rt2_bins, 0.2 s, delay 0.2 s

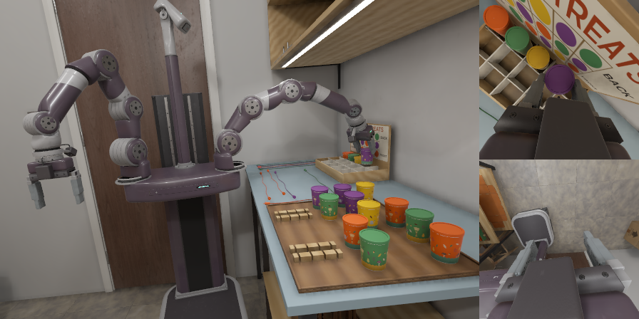R 274 -339 130, 0 0 -100, 0 -100 0, 94. L 46 806 125, -23 47 -85, 90 44 0, 54. Base. Camera 1031 80 347, -97 15 -20, 17 98 -8

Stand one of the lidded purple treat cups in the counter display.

0 128 128 128 128 128 128 0 128 129 128 128 128 128 113 128 128 128
